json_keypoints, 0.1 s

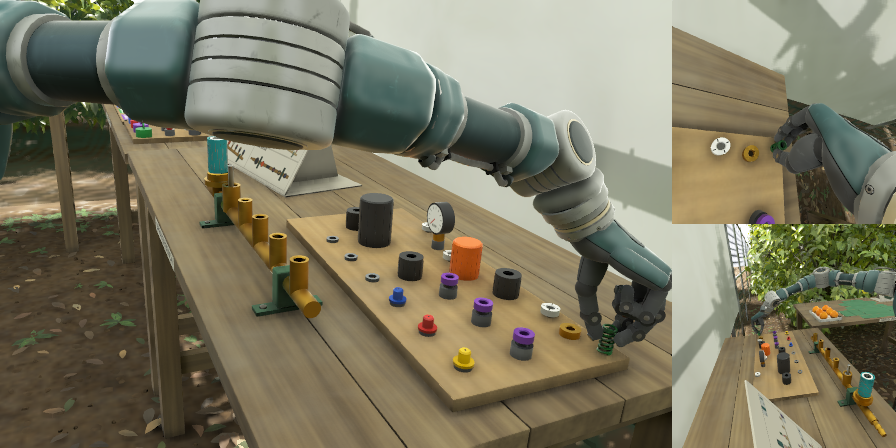R 654 -470 45, -1 -1 -100, 84 -54 0, 9, tips 15 33 124, 24 57 126, 6 57 125, -10 40 61, -21 40 55. Base. Camera 94 -815 369, 48 81 -34, 87 -49 4
{"arm": {"points": [654.9, -469.5, 165.4, 641.6, -462.3, 45.4, 665.9, -478.0, 45.3], "thumb": [15.3, 33.4, 124.1], "index": [23.9, 57.4, 125.7], "middle": [5.9, 57.2, 125.2], "ring": [-9.7, 39.9, 60.5], "little": [-20.6, 39.6, 54.7]}, "base": [0.0, 0.0, 0.000]}

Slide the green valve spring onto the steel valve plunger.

{"arm": {"points": [653.8, -466.4, 179.2, 644.3, -461.6, 59.3, 661.1, -472.5, 59.2], "thumb": [16.0, 40.7, 122.0], "index": [23.0, 53.4, 124.4], "middle": [5.6, 53.6, 123.3], "ring": [-9.7, 40.9, 58.5], "little": [-20.6, 40.6, 52.7]}}
